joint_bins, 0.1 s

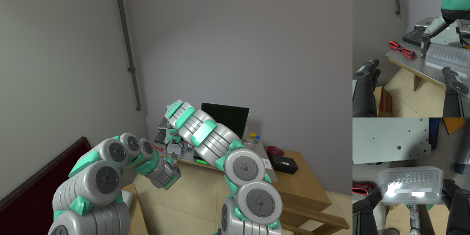R joints 33 14 -29 17 45 20 106, 668 -224 20, 1 0 -100, -47 -88 0, 98, tips 0 -58 146, 12 57 147, -12 57 146. L joints -58 15 28 31 23 -27 52, 636 -133 28, 90 -2 -44, -6 -100 -7, 126, tips 0 76 145, 12 -74 147, -12 -74 147. Camera 34 -28 750, 79 -26 -56, -32 -95 0

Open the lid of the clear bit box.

128 128 128 128 128 128 128 168 128 128 128 128 128 128 128 128 128 128 128 128 128 129 128 127 255 128 128 128 128 128 128 128 128 128
